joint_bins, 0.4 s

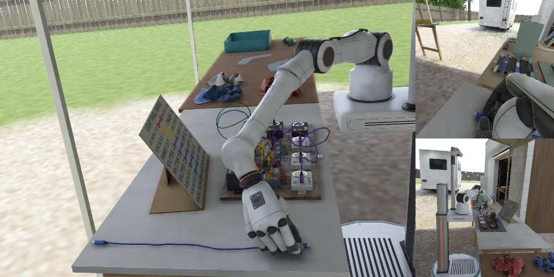R joints -53 76 47 38 67 -80, 339 703 1, -50 -3 -87, -6 100 0, 0, tips 24 53 155, 26 82 157, 9 62 105, -14 57 93, -30 56 84. Torso joints 586. Base. Camera 337 1661 687, 20 -91 -36, -98 -17 -11

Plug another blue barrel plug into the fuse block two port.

128 128 128 128 128 128 0 129 131 126 129 125 126 128 128 125 128 128 126 128 128 126 128 128 128 128
